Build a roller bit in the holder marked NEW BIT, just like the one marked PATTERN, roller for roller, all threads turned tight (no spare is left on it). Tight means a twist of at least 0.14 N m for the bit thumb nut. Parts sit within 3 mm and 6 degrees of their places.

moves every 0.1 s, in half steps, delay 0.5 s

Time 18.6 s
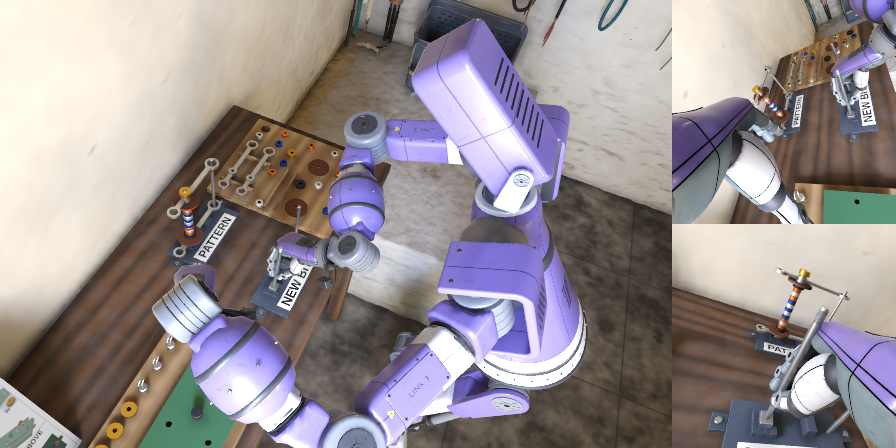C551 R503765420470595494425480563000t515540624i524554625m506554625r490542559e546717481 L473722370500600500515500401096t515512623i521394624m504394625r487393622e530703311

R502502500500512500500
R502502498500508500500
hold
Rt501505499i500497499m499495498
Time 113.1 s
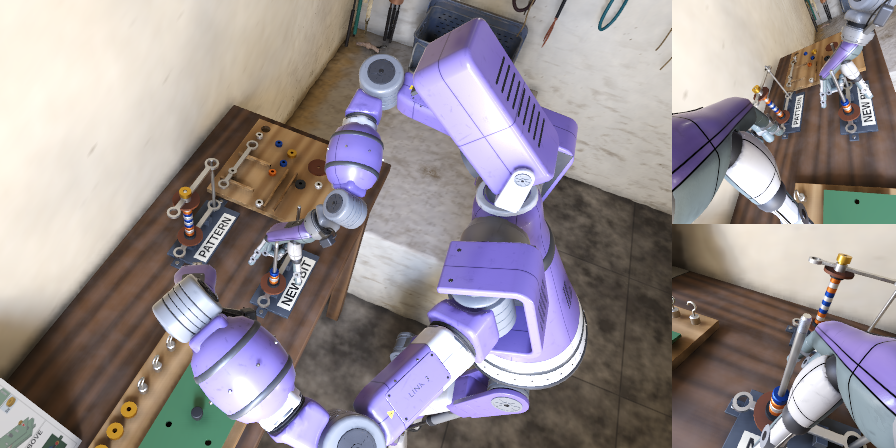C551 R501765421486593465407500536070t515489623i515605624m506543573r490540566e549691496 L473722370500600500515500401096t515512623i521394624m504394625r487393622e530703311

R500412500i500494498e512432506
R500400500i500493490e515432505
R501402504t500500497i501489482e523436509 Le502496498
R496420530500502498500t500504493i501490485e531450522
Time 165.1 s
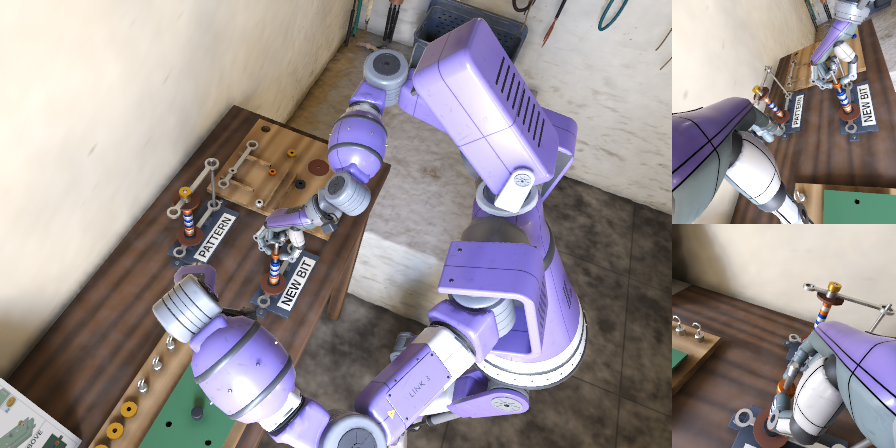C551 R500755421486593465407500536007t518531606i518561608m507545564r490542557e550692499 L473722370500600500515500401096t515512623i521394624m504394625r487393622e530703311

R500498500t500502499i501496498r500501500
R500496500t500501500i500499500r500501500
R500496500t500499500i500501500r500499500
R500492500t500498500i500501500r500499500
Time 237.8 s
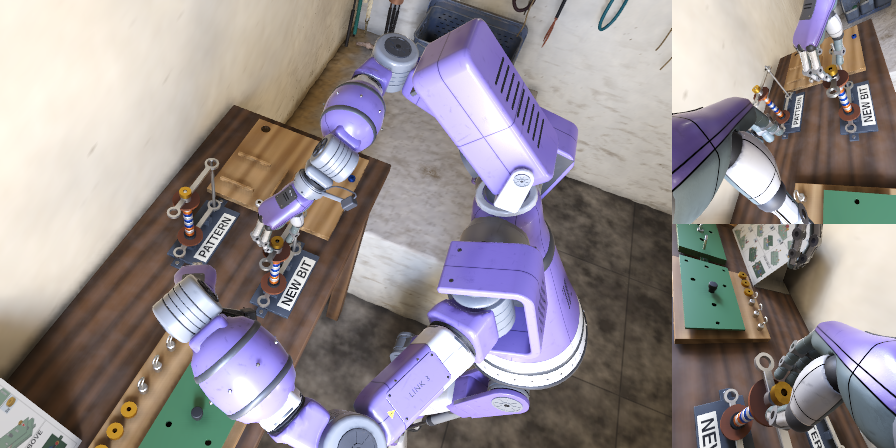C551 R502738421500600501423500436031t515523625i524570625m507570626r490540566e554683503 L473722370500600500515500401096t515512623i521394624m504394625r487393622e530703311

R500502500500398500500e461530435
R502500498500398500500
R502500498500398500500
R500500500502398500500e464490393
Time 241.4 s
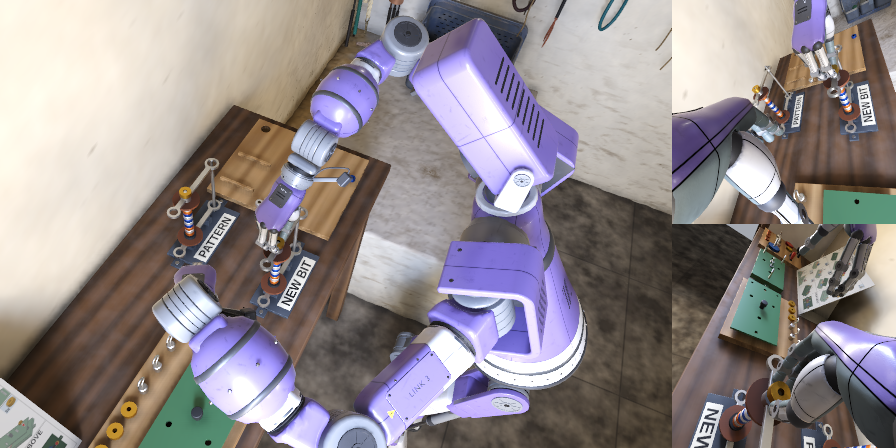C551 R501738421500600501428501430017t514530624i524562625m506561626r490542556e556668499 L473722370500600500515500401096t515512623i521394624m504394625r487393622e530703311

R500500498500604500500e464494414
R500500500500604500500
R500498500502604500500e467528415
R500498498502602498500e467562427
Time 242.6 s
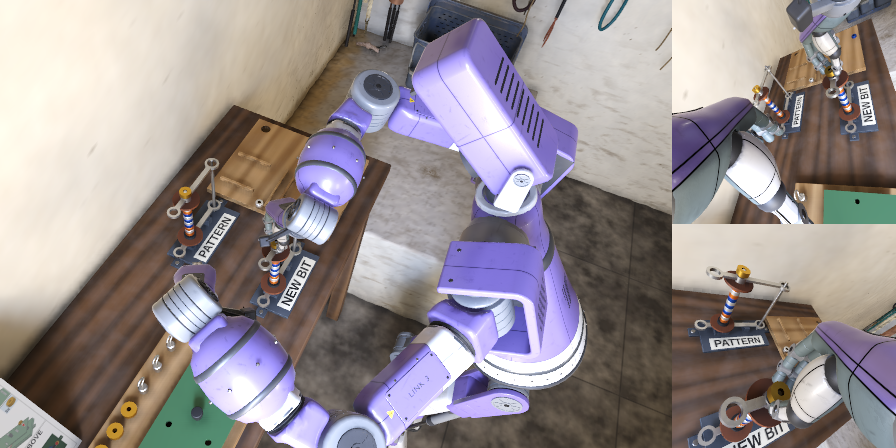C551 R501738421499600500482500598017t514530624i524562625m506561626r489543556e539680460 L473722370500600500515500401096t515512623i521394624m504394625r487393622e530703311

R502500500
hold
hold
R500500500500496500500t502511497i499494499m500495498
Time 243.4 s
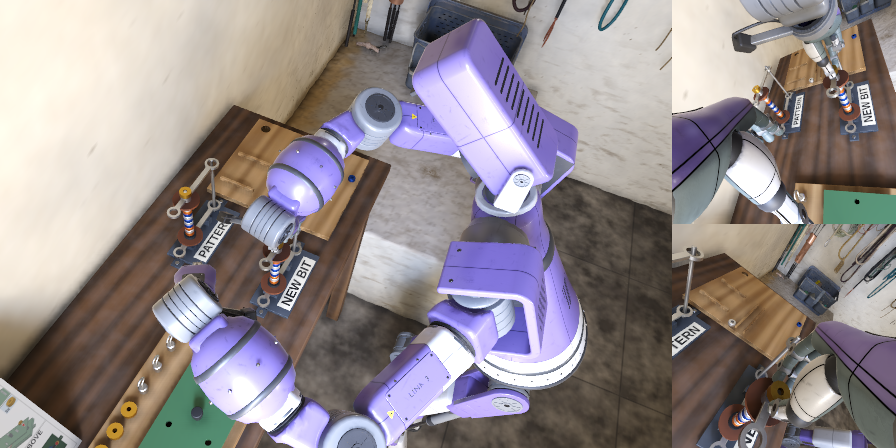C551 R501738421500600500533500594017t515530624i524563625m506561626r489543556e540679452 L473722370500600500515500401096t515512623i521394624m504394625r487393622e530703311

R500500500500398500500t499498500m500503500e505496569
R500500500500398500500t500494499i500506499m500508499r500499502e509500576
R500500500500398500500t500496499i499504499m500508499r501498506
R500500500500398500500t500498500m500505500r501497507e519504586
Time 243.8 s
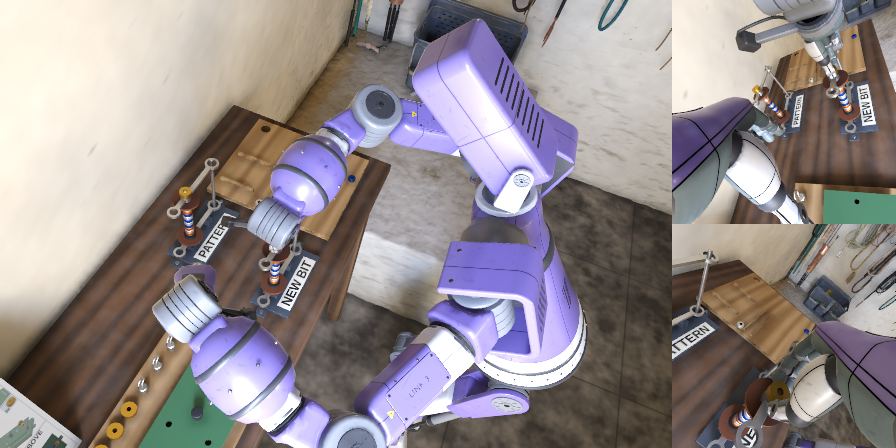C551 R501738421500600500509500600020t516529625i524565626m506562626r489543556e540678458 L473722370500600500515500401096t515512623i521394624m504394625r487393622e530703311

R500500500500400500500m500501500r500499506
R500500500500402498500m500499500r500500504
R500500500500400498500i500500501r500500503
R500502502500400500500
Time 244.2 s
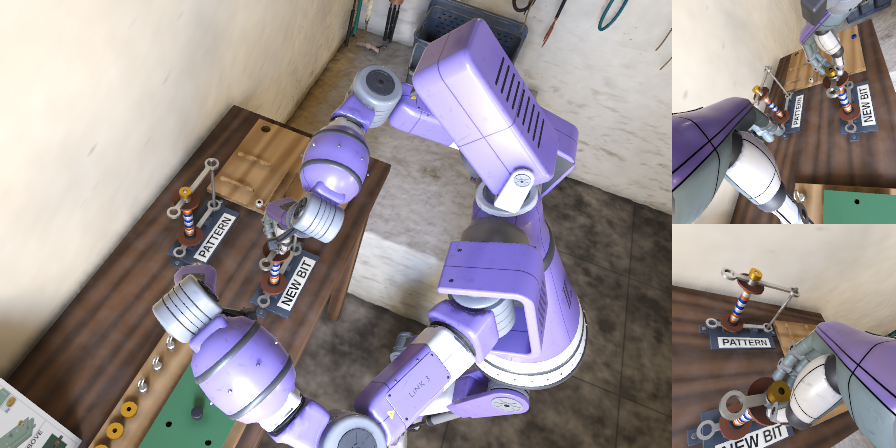C551 R501738421500600500437500578029t515524624i524569625m506568625r489542557e542677474 L473722370500600500515500401096t515512623i521394624m504394625r487393622e530703311

R500502502500402500500e537510565
R500500500500406498500
R498500500498412498500
R498502500498416498500
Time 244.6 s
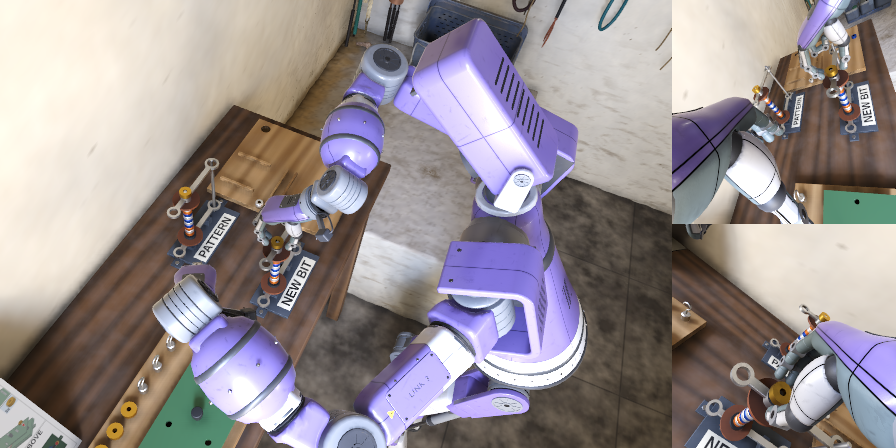C551 R501738421500600500401500511032t515524625i523570625m506571625r490540565e548680493 L473722370500600500515500401096t515512623i521394624m504394625r487393622e530703311

R498500500498418498500
R498500500500414498500e487534489
R500500500500408500500
R500500498500404500500
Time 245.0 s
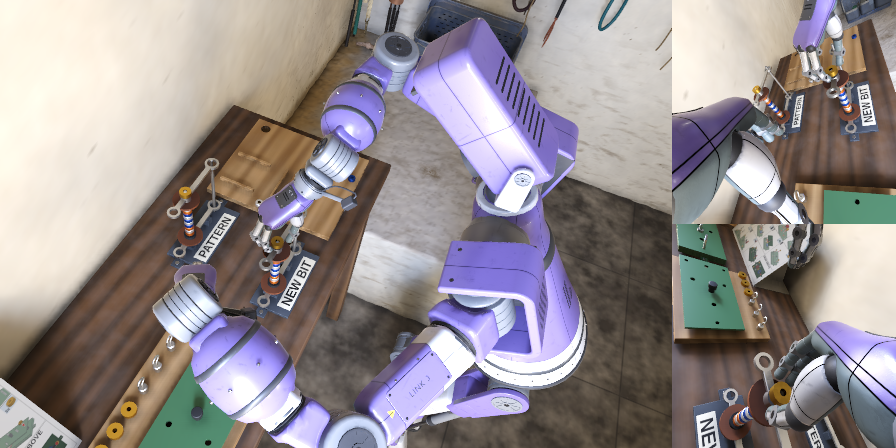C551 R502738421500600501419501442032t515524625i523570626m506570625r490540566e554683503 L473722370500600500515500401096t515512623i521394624m504394625r487393622e530703311

R500500500500402500500e463528435
R500502500500398500500
R500500498500398502500
R502502498500396502500e462492396
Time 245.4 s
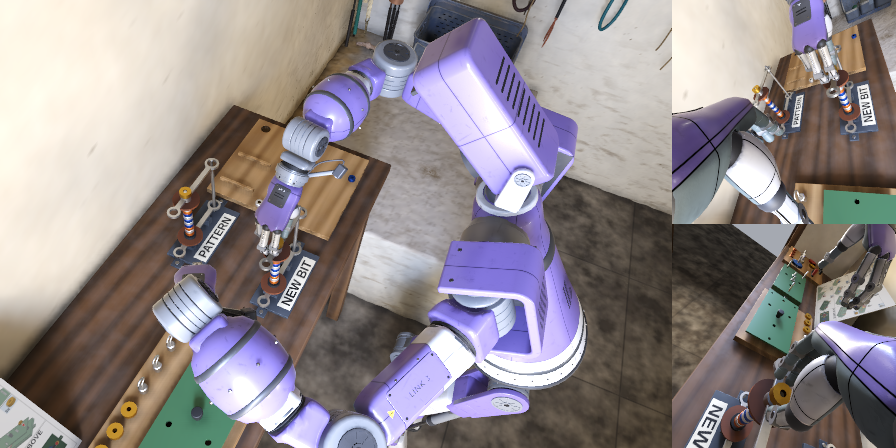C551 R501738421500600500469501405032t515524625i523570626m506570625r490540566e552690501 L473722370500600500515500401096t515512623i521394624m504394625r487393622e530703311

R500502500502400502500e469470390
R500500500504410501500
R500498500502444500500
R500500502502482500500
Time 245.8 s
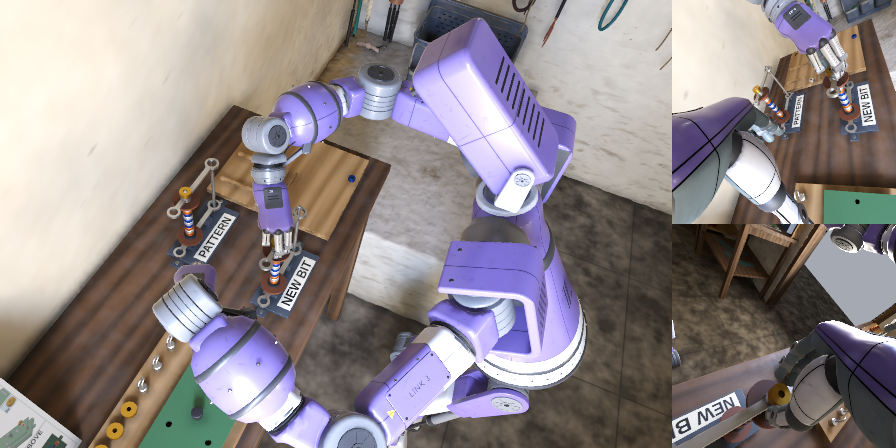C551 R501738421500600500543500410032t515524625i523570626m506570625r490540566e543695484 L473722370500600500515500401096t515512623i521394624m504394625r487393622e530703311

hold
R500500502502500502500
hold
Rt500504500i500495500m500497500
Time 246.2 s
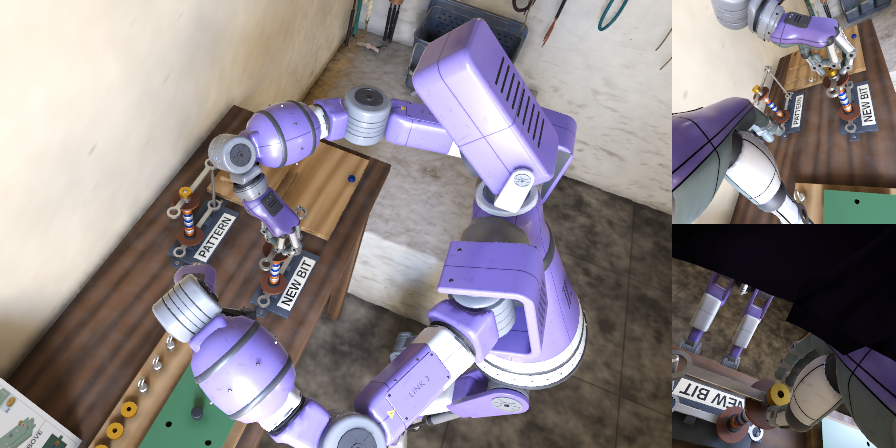C551 R502738420500600499590499457032t515524625i523570626m506570625r490540566e539692465 L473722370500600500515500401096t515512623i521394624m504394625r487393622e530703311

Rt500506500i500494500m500495500
Rt500506500i500493500m500495500
Rt500499500i500493500m500495500
Ri500496499m500495500
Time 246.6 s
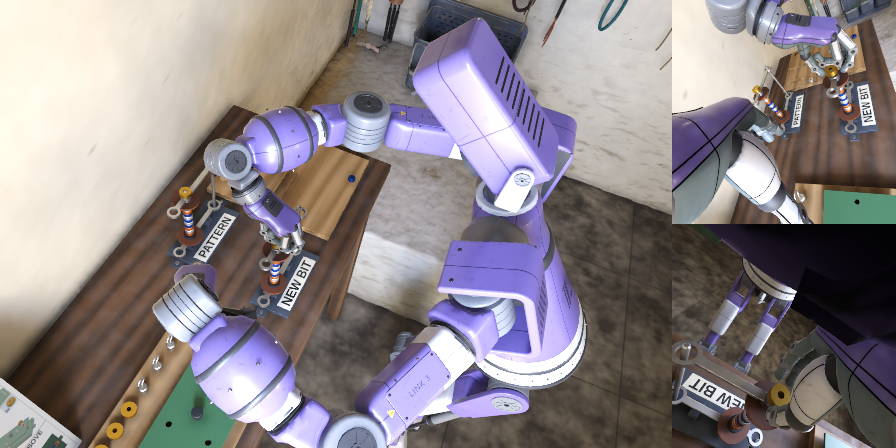C551 R502738421500600500592500460032t515524625i523570626m506570625r490540566e539692464 L473722370500600500515500401096t515512623i521394624m504394625r487393622e530703311

Ri500499499m500495500
Rm500495500
Rm500495500
Rt500508499i500498500m500499499
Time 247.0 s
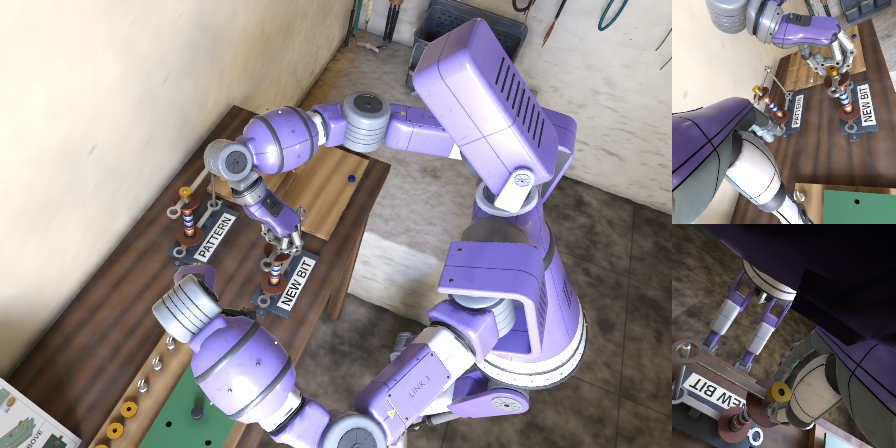C551 R502738421500600500592500460022t515528625i524564626m506565625r490540566e539691464 L473722370500600500515500401096t515512623i521394624m504394625r487393622e530703311

Rt501513497i499496499m500498498r500501498
Rt501517496i499494498m500495497r500500497
Rt501514496r500500497
R500500500500510500500t501513497i499493498m499492497r500500497
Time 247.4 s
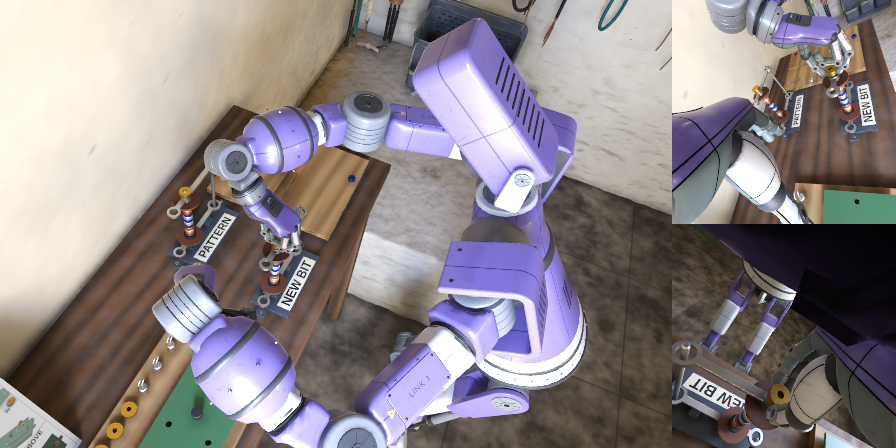C551 R502738421500600500592500460022t515524625i524562625m506560626r490540566e539691464 L473722370500600500515500401096t515512623i521394624m504394625r487393622e530703311

R498500500500546500500r500500497e507500552
R498500500500584502500r500500497
R500500502500600500500t502514496r500501497e527502611
R500500500498604500500t502516496m500492497r500501497
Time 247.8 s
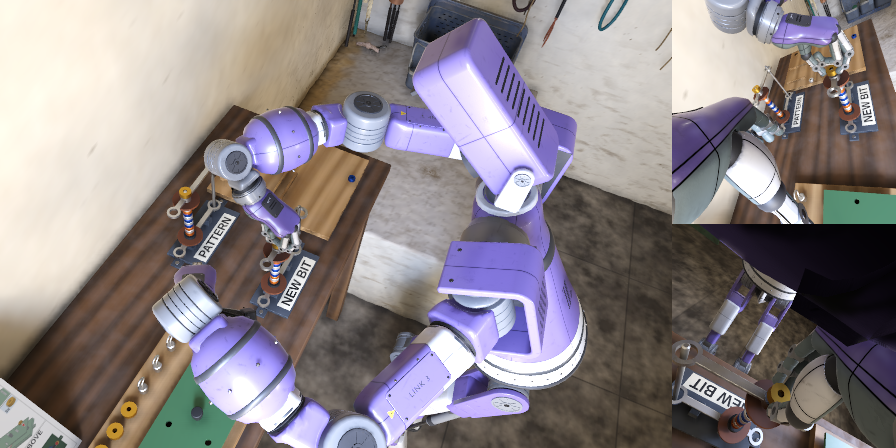C551 R502738421500600500592500460019t515528624i523561625m507561625r490540563e539691464 L473722370500600500515500401096t515512623i521394624m504394625r487393622e530703311

R500500500498602500500t502518495i499493498m500491496e540488598
R500500500498602500500t502519495i499492498r500501498
R500500502498602500500
R500500500498596500500r500501499e534432542
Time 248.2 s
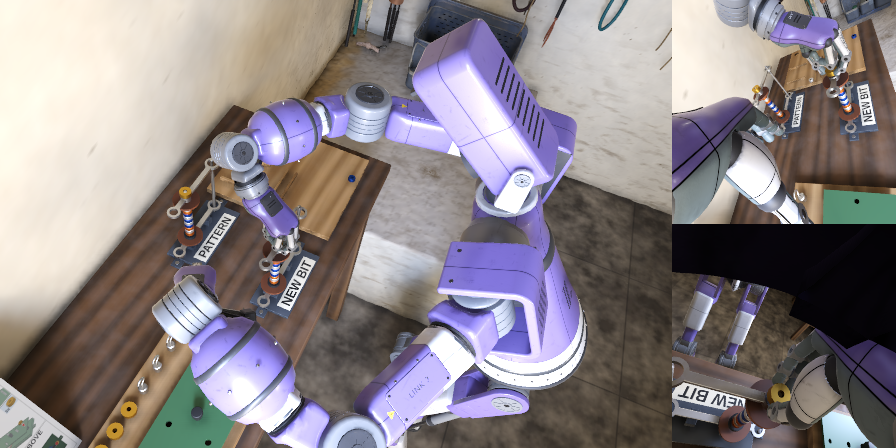C551 R501738421499600501567501425018t515527625i523560625m506560625r490540560e542692481 L473722370500600500515500401096t515512623i521394624m504394625r487393622e530703311

R500500500498588500500
R500500500498574500500e520416500
R500500500500572500500
R502502500500570500500e502454481
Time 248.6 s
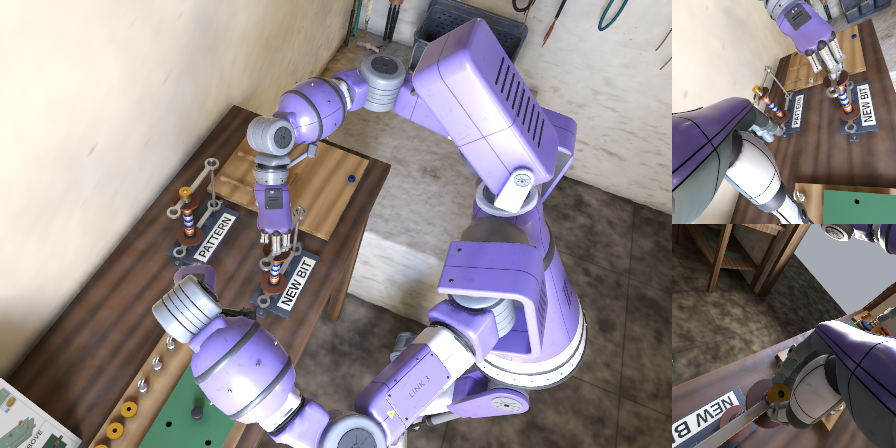C551 R501738421500600501496501400018t514528625i524560625m506560625r490542557e551687499 L473722370500600500515500401096t515512623i521394624m504394625r487393622e530703311

R502502500500570500500e492504492 Le502500500
R500500502500576500500e483526489
R498502502500590500500
R498502500500600500500
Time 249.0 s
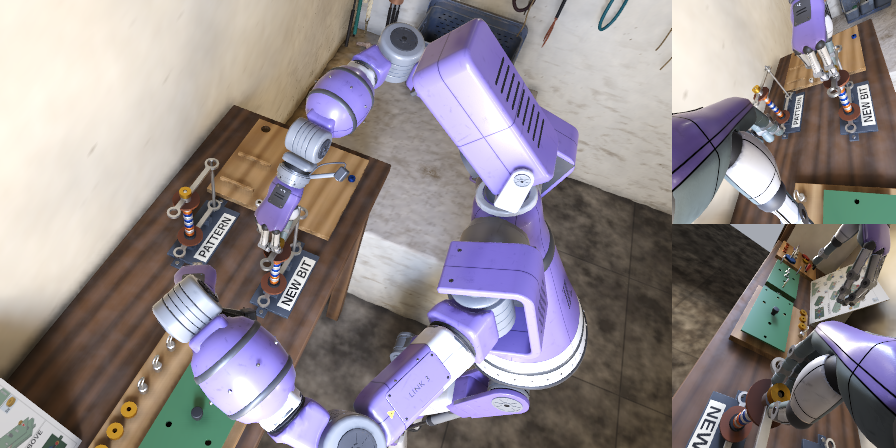C551 R501738421500600500438500422018t514528625i524560625m507560625r490543556e555669500 L473722370500600500515500401096t515512623i521394624m504394625r487393622e530703311

R500502498500604500500
R500502498500604500500e464494412
R500502500502604500500t504518495i498492497
R500500500502604500500e467528417
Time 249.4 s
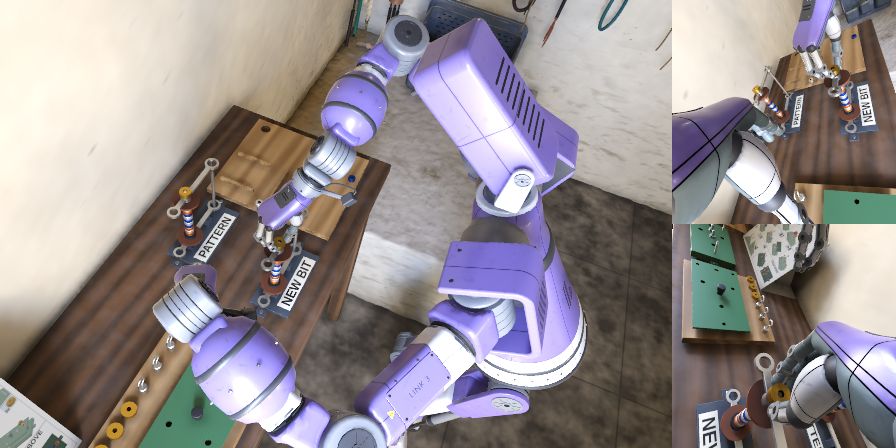C551 R502738421500600500406500466018t514528625i524560625m507560625r490543556e552670496 L473722370500600500515500401096t515512623i521394624m504394625r487393622e530703311

R502500498502602498500e468562429
R502502500500602498500
R502502500500602498500
R504502499502602498500e492514426
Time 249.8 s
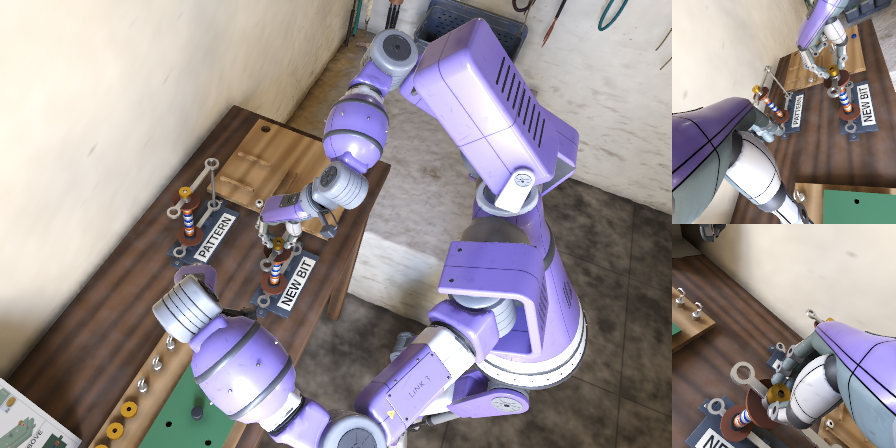C551 R501738421499600499409500541018t514528625i524560625m507560625r490543556e545670478 L473722370500600500515500401096t515512623i521394624m504394625r487393622e530703311

R503502497502602498500e500490426
R502500498500590500500e505480439
R502500498498552500500
hold
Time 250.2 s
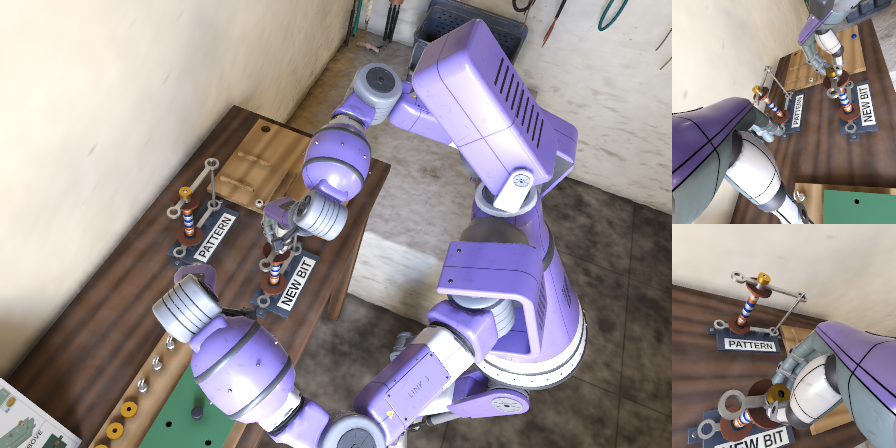C551 R501738421499600500464500593018t515527625i523560625m507560625r490543556e539680464 L473722370500600500515500401096t515512623i521394624m504394625r487393622e530703311

Rt501515496i499493498m499493497
Rt501513496i499494498
hold
Rt501509498i499496499m500496498
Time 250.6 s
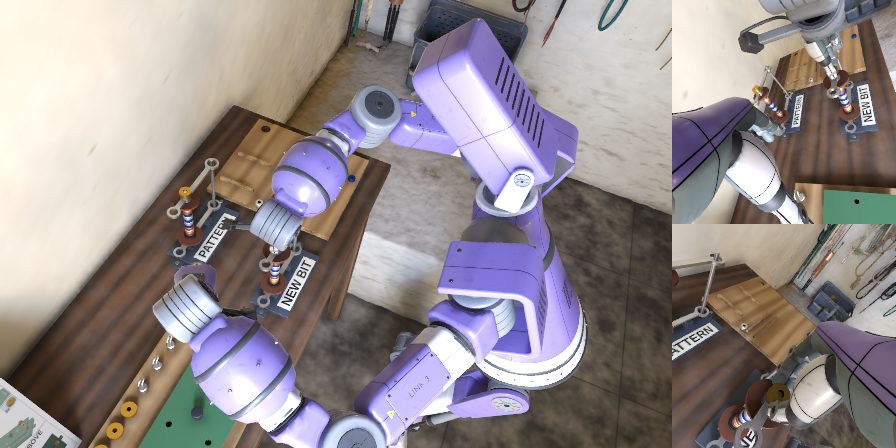C551 R501738421499600500531500595018t516527625i523560625m507560625r490543556e540678452 L473722370500600500515500401096t515512623i521394624m504394625r487393622e530703311

R500500500500496500500t500502500i500499500m500499500
R500500500500480500500t500499500i500501500m500501500
R500502500500444498500t500499500i500501500m500501500e497506531
R498502500500414500500t500498500i500502500m500502500e497506552
R500500500500400500500t500497500i500502500m500503500e502498563
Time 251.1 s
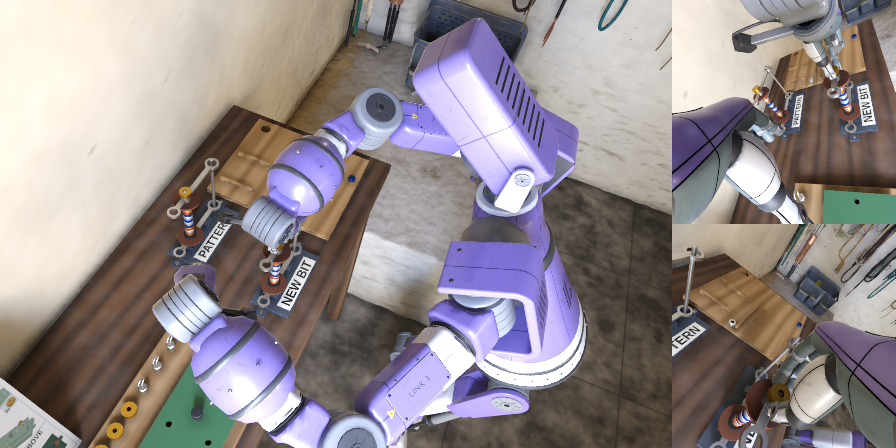C551 R501738421500600500533500594018t515527624i523561625m506560625r490543556e540678452 L473722370500600500515500401096t515512623i521394624m504394625r487393622e530703311

R500498500500398500500t500495500i500507500m500508500r500499502e505498569
R500500500500398500500t500498500i500507500m500507500r500499505
R500500500500400500500i500505500r500498506
R500498500500400500500t500502500i500501500r500499506e521504585
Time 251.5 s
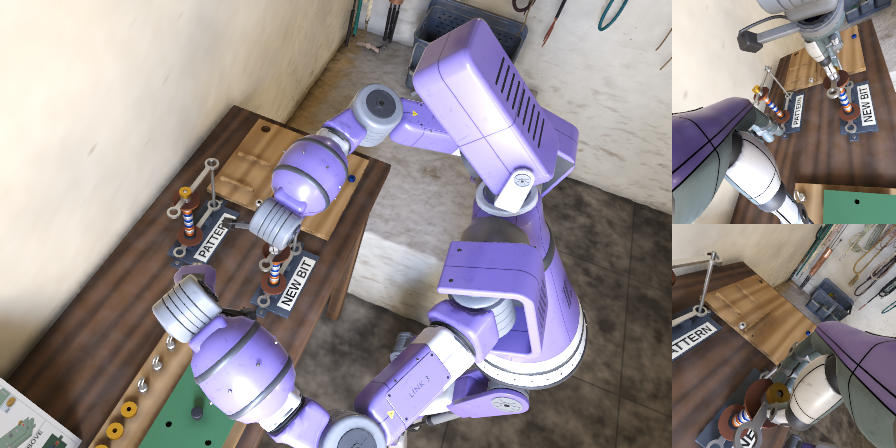C551 R501739421500600500505500600022t515526625i524563626m506561625r490543556e539679459 L473722370500600500515500401096t515512623i521394624m504394625r487393622e530703311

R500500500500400500500r500499505
R500502500500400498500
R502502502500398498500
R500500502500402498500e537512576
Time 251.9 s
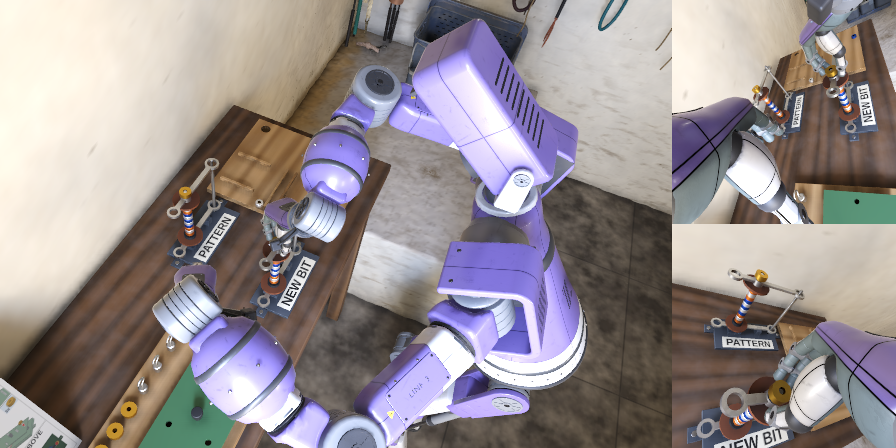C551 R501738421500600500434500575033t515522625i524570626m506569625r490541560e542677474 L473722370500600500515500401096t515512623i521394624m504394625r487393622e530703311

R500502500500402498500
R500502500498410498500
R498500500498412498500
R498500500498418500500
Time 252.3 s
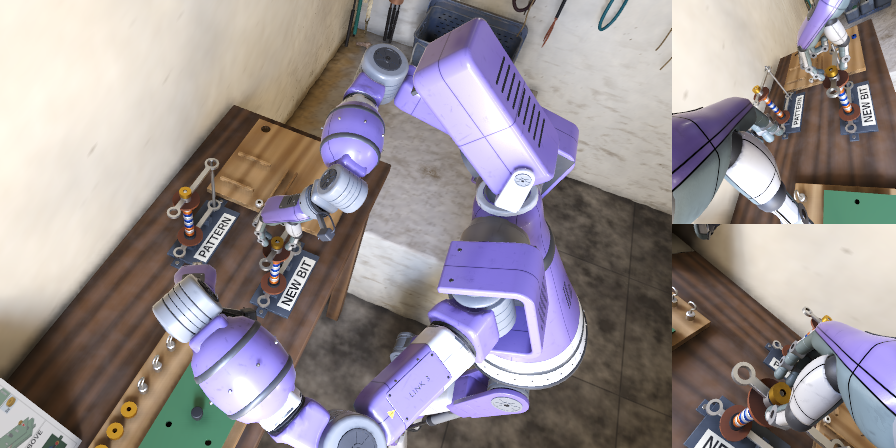C551 R501738421500600501400500507032t515524625i524570626m506570626r490540565e548680493 L473722370500600500515500401096t515512623i521394624m504394625r487393622e530703311

R498500500498418500500
R498500500500416498500e486528485
R498502500500410500500
R500502500500404500500
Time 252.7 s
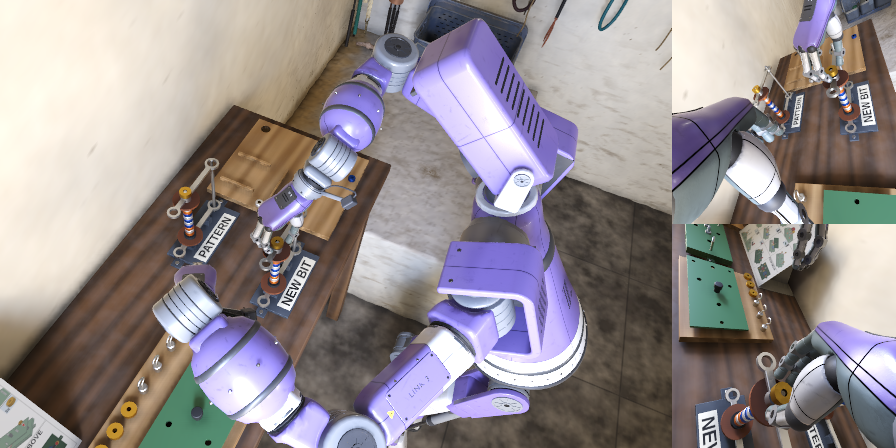C551 R502738421500600501420501440031t515524625i524570626m506570626r490540566e554684503 L473722370500600500515500401096t515512623i521394624m504394625r487393622e530703311

R500502500500402500500e460526433
R500500498500396500500
R500500498502398500500
R502502500502398500500e464492393
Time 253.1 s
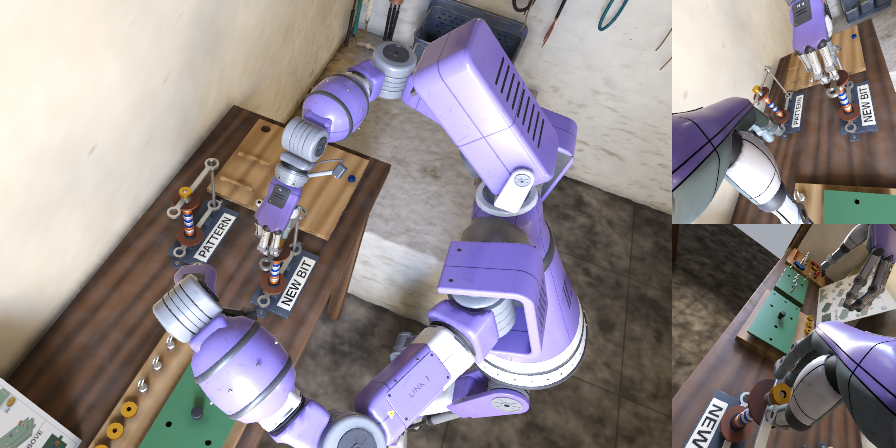C551 R501738421500600501471501404031t515524625i524570626m506570626r490540566e552691501 L473722370500600500515500401096t515512623i521394624m504394625r487393622e530703311

R502500500502400502500e472472392
R500498500502412502500
R500498500502448502500
hold
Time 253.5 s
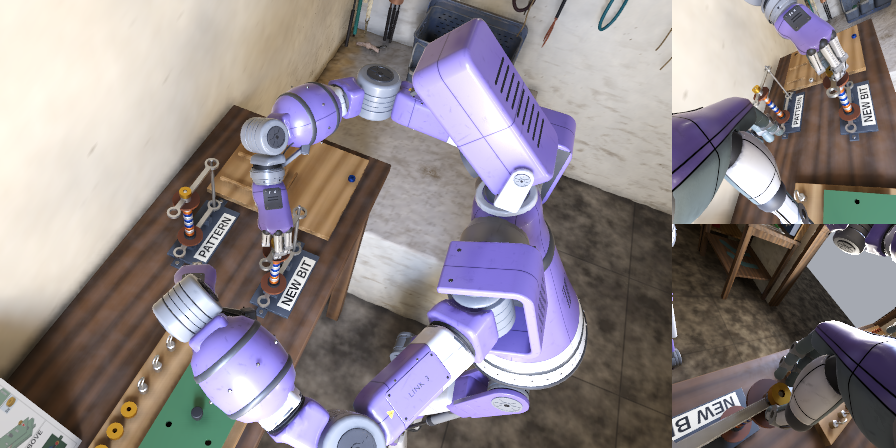C551 R501738421500600500545500411031t515524625i524570626m506570626r490540566e543695483 L473722370500600500515500401096t515512623i521394624m504394625r487393622e530703311

R499500504502498502500
hold
hold
Rt500505500i500495500m500496500
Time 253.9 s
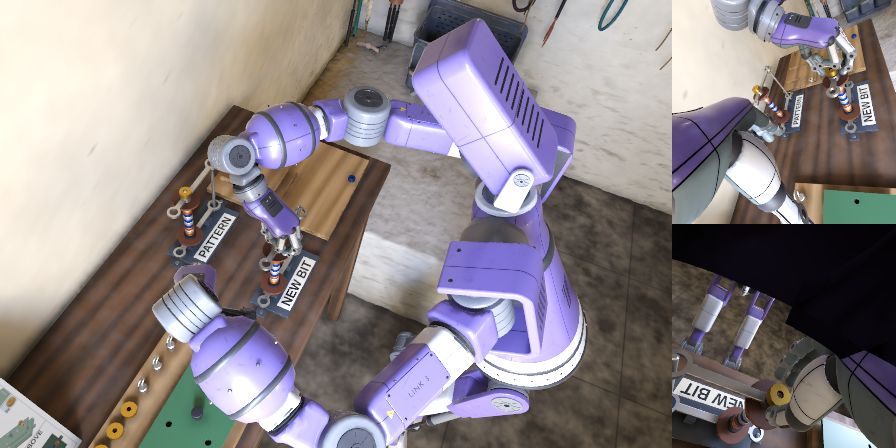C551 R502738421501600499591499458032t515524625i524570626m506570626r490540566e539692465 L473722370500600500515500401096t515512623i521394624m504394625r487393622e530703311

Rt500506500i500494500m500495500
Rt500506500i500493500m500495500
Rt500500499i500493500m500494500
Ri500498500m500495500
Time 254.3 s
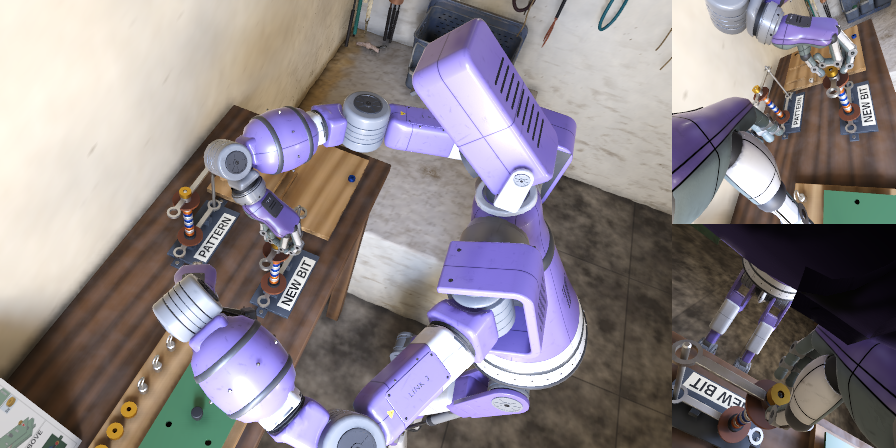C551 R501738421500600500592500460032t515524625i524570626m506570626r490540566e539692464 L473722370500600500515500401096t515512623i521394624m504394625r487393622e530703311

Ri500499499m500494499
Rm500497499
Rt500507499i499495499
Rt501514497i499492498m500495498r500500498
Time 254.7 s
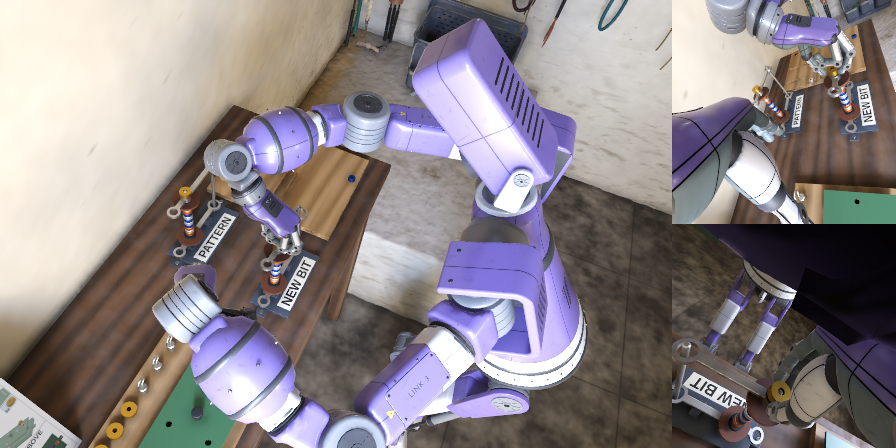C551 R501738421500600500592500460021t515528625i524564626m506565626r490540566e539692464 L473722370500600500515500401096t515512623i521394624m504394625r487393622e530703311

Rt501519495i499490497m500493496r500500497
R500500500500512500500t501515496i499492498m500494497r500500497
R500500500500550500500t500512497i499493498m500495498r500500497e508498556
R500500500500586500500r500500497
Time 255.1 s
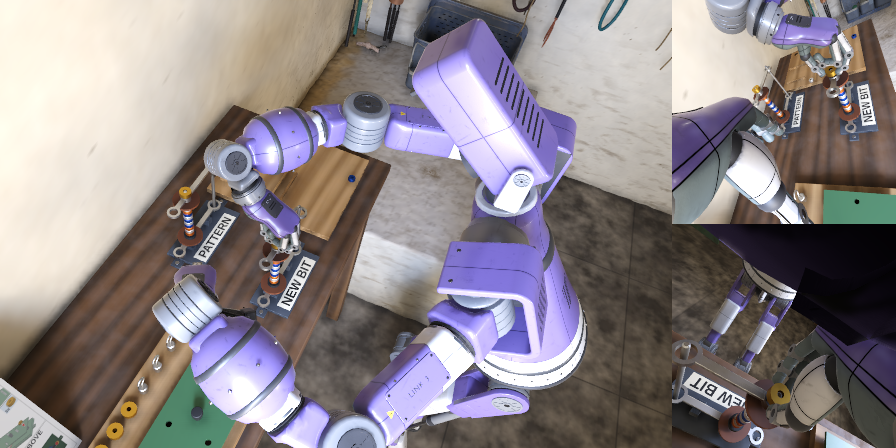C551 R501738421500600500592500460020t515526624i524561625m506561626r490540566e539692464 L473722370500600500515500401096t515512623i521394624m504394625r487393622e530703311

R500500502500600500500t502513497m500494498r500500497
R500500500498604500500t503515496i498493498m500493497r500501497e537496611
R500500500498604500500t504517495i498492497m499492496r500501497
R500500500498602500500
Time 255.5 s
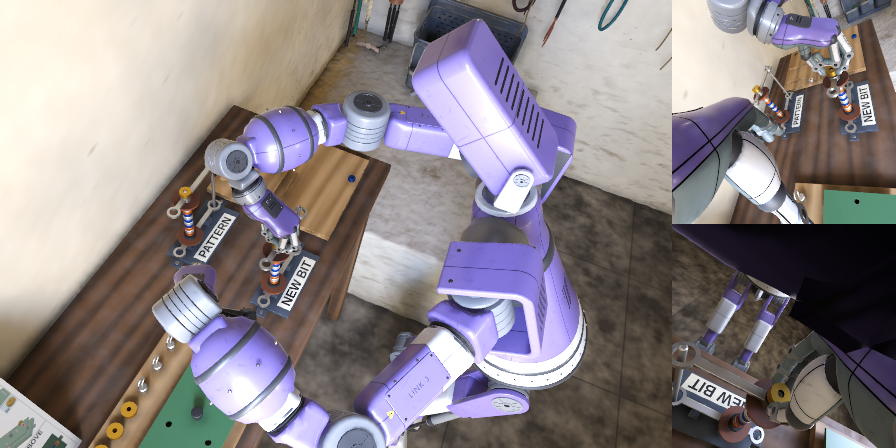C551 R501738421500600501584501446018t514528624i524560625m506561625r490540562e539692470 L473722370500600500515500401096t515512623i521394624m504394625r487393622e530703311

R498500500498602500500r500501498e542456568
R500500500498594500500m500492497e533426540
R500500500498584502500
R500500500498574502500r500501499
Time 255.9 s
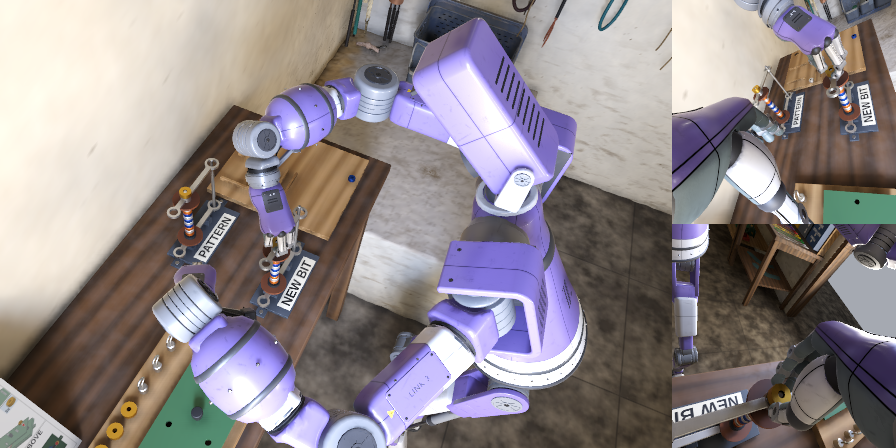C551 R501738421500600501524501403018t514528624i524559625m506561625r490541558e547691492 L473722370500600500515500401096t515512623i521394624m504394625r487393622e530703311

R500500500498568500500e513422483
R502500500500568500500e504450483
R502500500500568500500e493500489 Le502502500
R500500500500572500500t504515496m500493497e483526489
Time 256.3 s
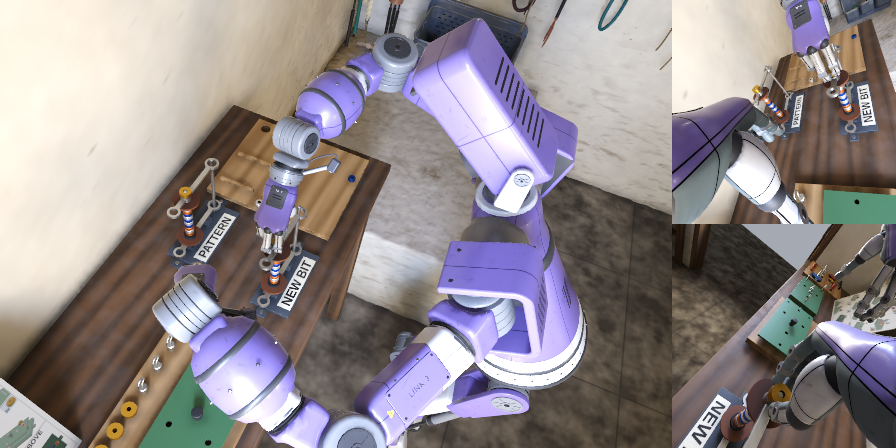C551 R501738421500600501454501411017t514528624i524559625m506561625r490542556e554677501 L473722370500600500515500401096t515512623i521394624m504394625r487393622e530703311

R498500500500586500500t504517495m500492496 Le502494498
R500500500500598500500
R500500498500602500500m499492497
R500500498500602500500i498491497
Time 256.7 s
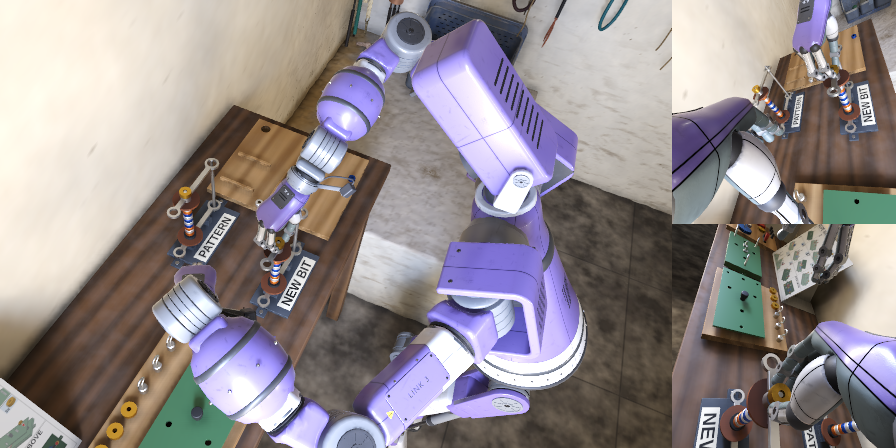C551 R502738421500600501417500445017t514528624i524560625m506561625r490543555e555668499 L473722370500600500515500401096t515512623i521394624m504394625r487393622e530704311

R500500500500604500500e467500409
R500500500502604500500e469522415
R502500500502602500500e467560427
R502500500500602498500
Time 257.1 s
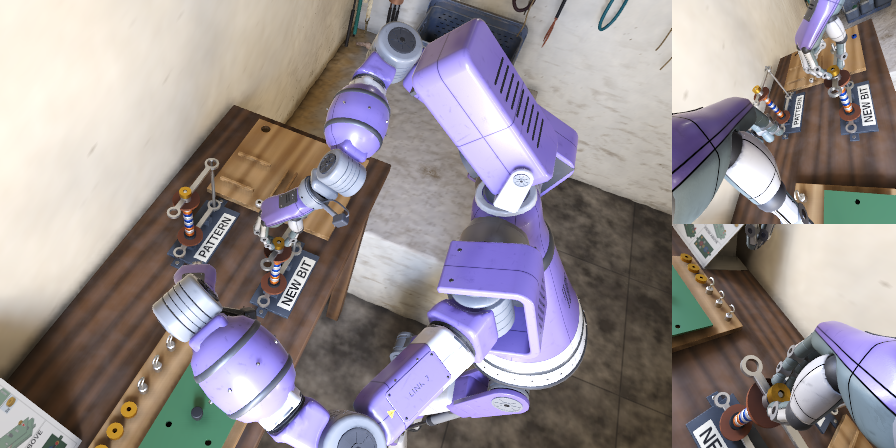C551 R501738421500600500401500511017t515528624i524560625m507561625r490543555e549669488 L473722370500600500515500401096t515512623i521394624m504394625r487393622e530703311

R502502500500604498500
R503502497502604498500e492518428
R503500497500604498500e498494429
R502500498500594500500e503486438
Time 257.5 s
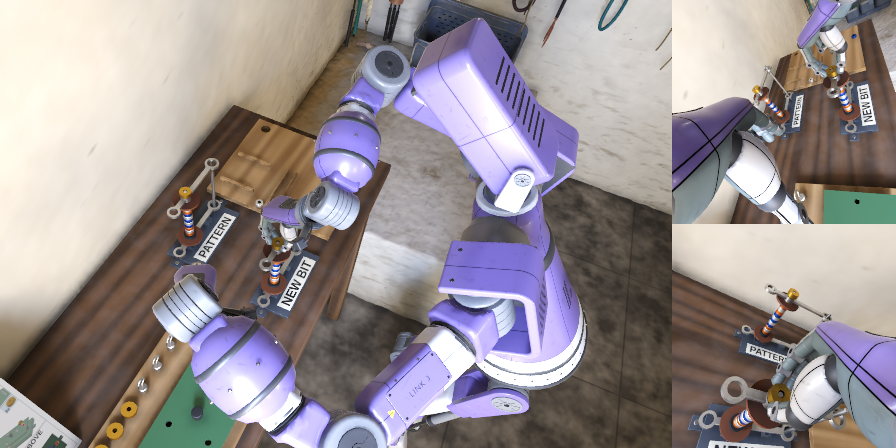C551 R501738421499600500436499577017t515528624i524560625m506561625r490543555e542675471 L473722370500600500515500401096t515512623i521394624m504394625r487393622e530703310

R500500498500556500500
hold
Rt503514496i499492497m500494497
Rt502511497i499493498m500495498
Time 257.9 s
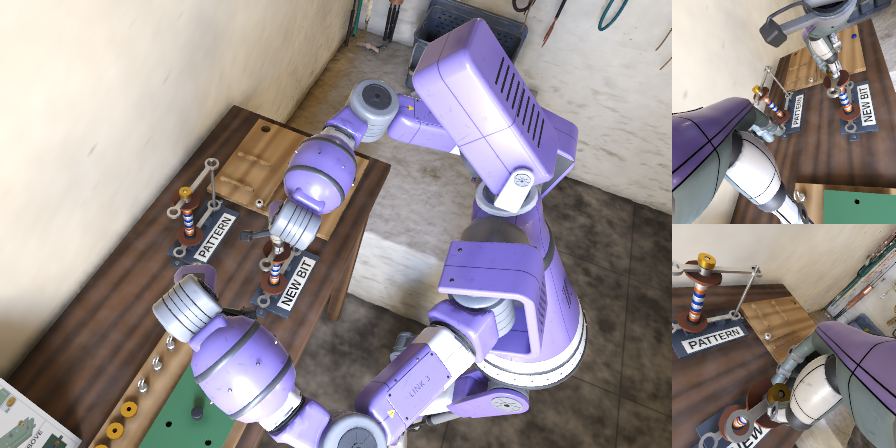C551 R501738421500600500509500600017t515528624i524560625m506561625r490543555e539680456 L473722370500600500515500401096t515512623i521394624m504394625r487393622e530703311

Rt501508498i499495499m500496499
R500500500500496500500t500503500i499499500m500499500
R500500500500482500500t500499500i499500500m500501500
R500502500500444500500i500501500e499500533
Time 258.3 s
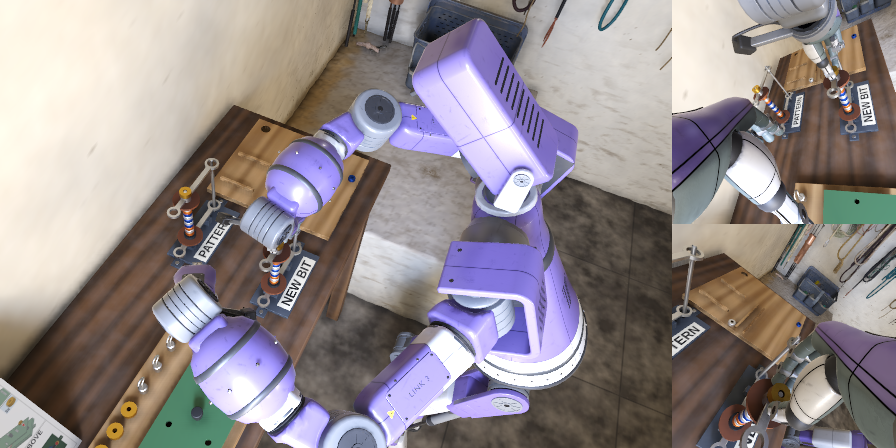C551 R501738421500600500533500594018t516528624i524560625m506561625r490543555e540679452 L473722370500600500515500401096t515512623i521394624m504394625r487393622e530703310

R500502500500410500500t500499500i500501500m500502500e501498557
R500500500500394500500t500498500i500502500m500503500e503494569
R500498500500392500500t500495500i500507499m500507500r500499502e507496576
R500500500500390500500t499496500i500508499r500499505e511504586
R500500500500392498500t499499500i500505500m500504500r500499505
